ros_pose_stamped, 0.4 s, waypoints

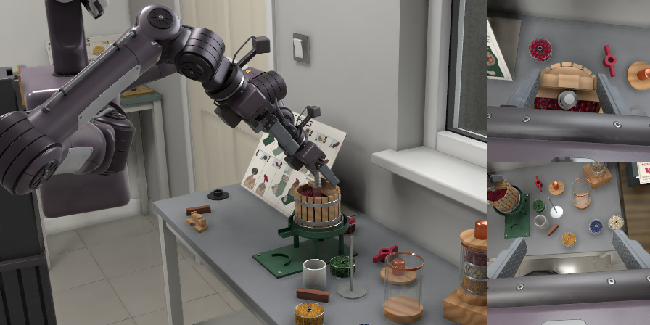R 351 -361 435, 63 14 -77, 14 -99 -7, 110. L 617 -17 202, 62 7 -78, 12 -99 0, 69. Base. Camera -62 -1411 769, 30 90 -32, 94 -34 -5
right_pose: {position: {x: 0.3509, y: -0.3606, z: 0.4347}, orientation: {x: -0.938, y: -0.051, z: -0.337, w: 0.058}}
right_gripper: {position: 0.1100}
left_pose: {position: {x: 0.6167, y: -0.0174, z: 0.2019}, orientation: {x: -0.943, y: -0.055, z: -0.328, w: 0.018}}
left_gripper: {position: 0.0690}
base: {forward: 0.0000, left: 0.0000, turn_left: 0.000}

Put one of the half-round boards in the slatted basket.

left_pose: {position: {x: 0.6176, y: -0.0167, z: 0.1903}, orientation: {x: -0.943, y: -0.055, z: -0.329, w: 0.018}}
left_gripper: {position: 0.0575}
base: {forward: 0.0000, left: -0.0001, turn_left: 0.000}
